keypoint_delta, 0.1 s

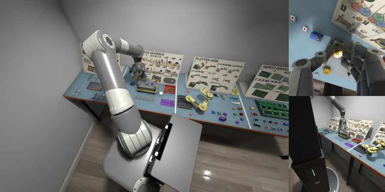R -46 758 723, 3 100 1, 97 -3 23, 29, tips 0 -27 175, 30 24 178, 0 26 178, -30 24 178. Base. Head -64 56. Camera 873, 0 83 56, 100 0 0

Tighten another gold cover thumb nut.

R501500499510501492492500513t500501500i500500500m500499500r500500500 B500500500
